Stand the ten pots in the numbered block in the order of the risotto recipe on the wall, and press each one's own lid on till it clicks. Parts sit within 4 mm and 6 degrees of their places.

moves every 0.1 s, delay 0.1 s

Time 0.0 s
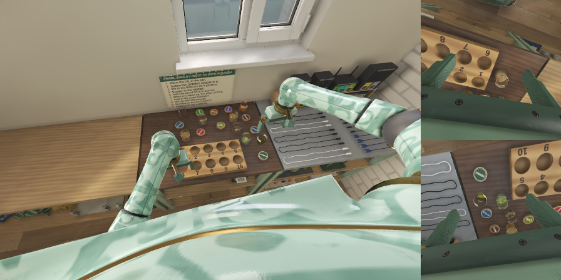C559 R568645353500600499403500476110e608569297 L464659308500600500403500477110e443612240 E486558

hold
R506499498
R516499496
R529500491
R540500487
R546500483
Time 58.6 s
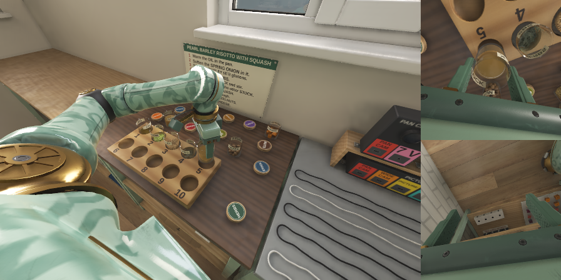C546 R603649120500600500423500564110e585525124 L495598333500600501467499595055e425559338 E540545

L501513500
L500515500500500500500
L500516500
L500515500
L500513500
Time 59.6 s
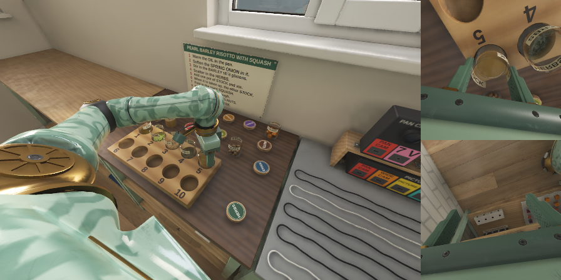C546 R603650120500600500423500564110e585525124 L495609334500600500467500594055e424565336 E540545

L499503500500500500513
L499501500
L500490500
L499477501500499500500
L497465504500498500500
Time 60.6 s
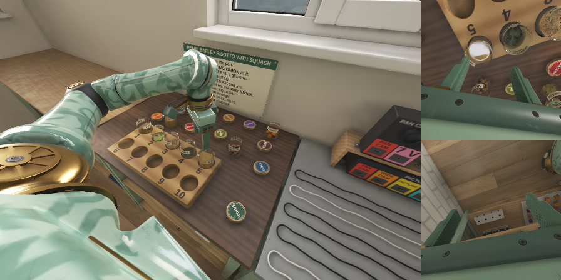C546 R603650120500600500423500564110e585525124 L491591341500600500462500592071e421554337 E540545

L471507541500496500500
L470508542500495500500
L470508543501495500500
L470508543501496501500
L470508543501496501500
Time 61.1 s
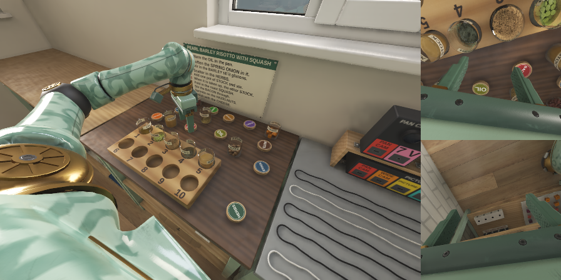C546 R603650120500600500423500564110e585525124 L476594362500600499454501589072e411552333 E540545

L471508542501495500500
L471508542501495500500
L471509542501496500500
L472509541501496500500
L474509537501496501500
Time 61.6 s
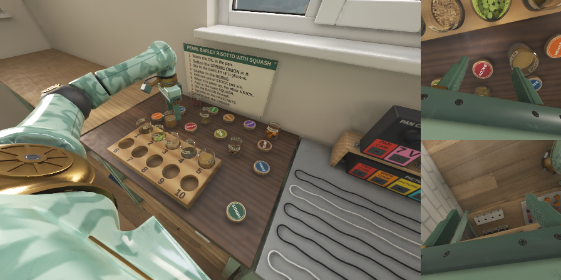C546 R603649120500600500423500564110e585525124 L460598385500600499447501585072e412554333 E540545

L481510527
L489510517501499500500
L495507508
hold
hold
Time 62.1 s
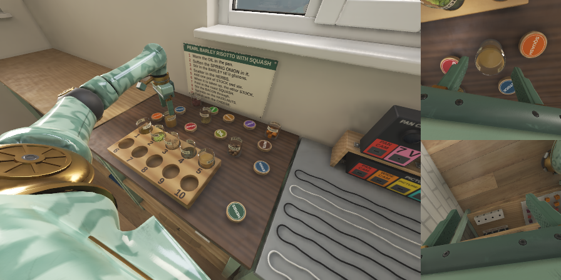C546 R603649120500600500423500564110e585525123 L451603398500600499444501583072e417556335 E540545

hold
L502505500
L502511501
L502516501e503510499
L502518500501500500500
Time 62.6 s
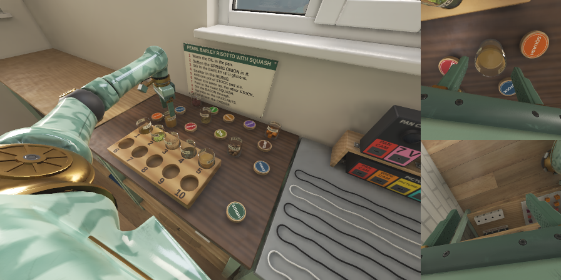C546 R603650120500600500423500564110e585525124 L452605398500600500444500583072e417557335 E540545

L501517500
L500512500
L500508500
L500503500
hold
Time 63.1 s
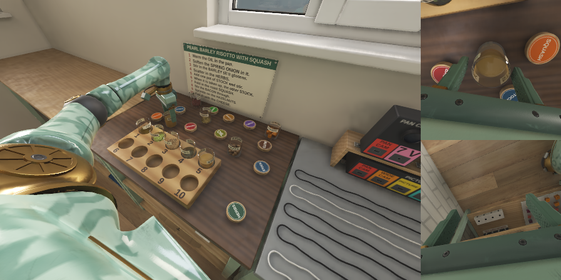C546 R603649120500600500423500564110e584524123 L452613398500600501444499583072e418561334 E540545

hold
L500500500500500500468
hold
hold
hold
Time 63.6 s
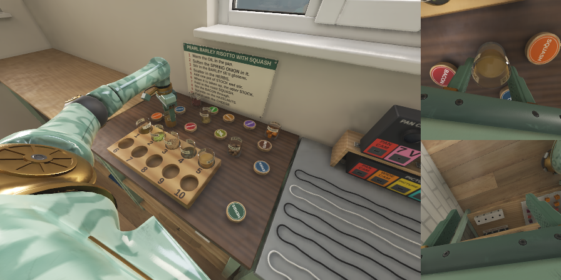C546 R603649120500600500423500564110e584525123 L452613398500600501443499583055e418561334 E540545

hold
hold
L499489499
L498476498499500500500
L495462494
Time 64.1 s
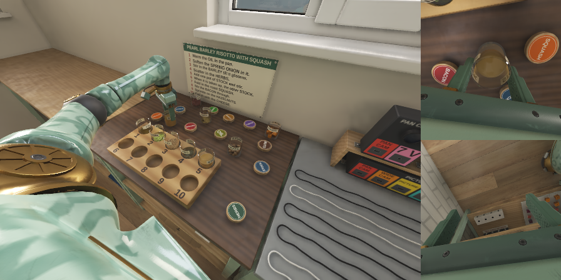C546 R603649120500600500423500564110e584525123 L452610398500600500444500583055e418560334 E540545

L491454489
L484453482
L477459475
L471469468
L467479463
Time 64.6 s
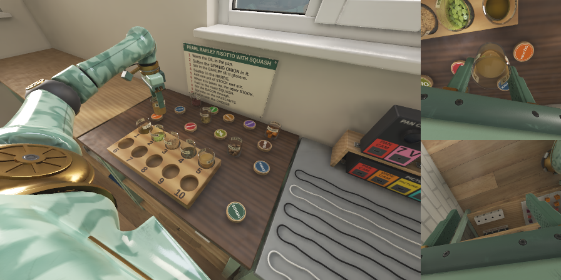C546 R603649120500600500423500564110e584524123 L444588389500600501444499583055e408549331 E540545

L464489460
L463496459500499500500
L463502459
L464508460
L467516464e483479461
